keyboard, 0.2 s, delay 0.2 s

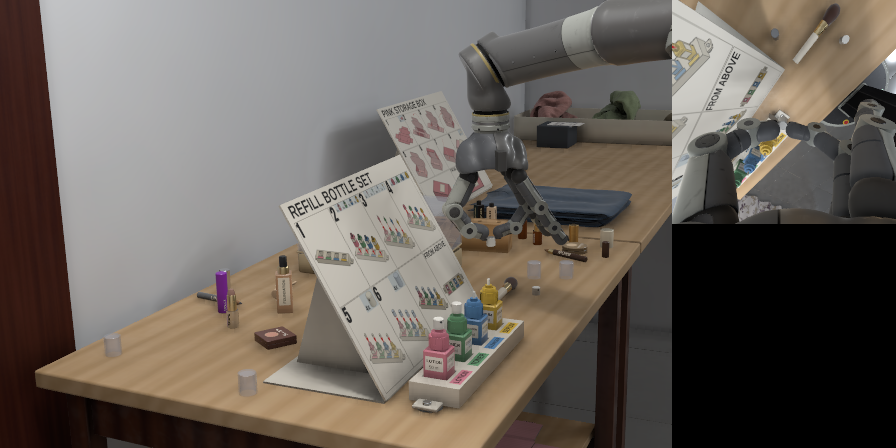R 241 397 1514, 2 100 1, 99 -2 12, 7, tips 0 -17 158, 30 105 173, 0 12 160, -30 106 172. Base. Camera 543, -1 24 97, 100 3 0

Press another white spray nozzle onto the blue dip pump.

> a15 f3 s45 e6 x7
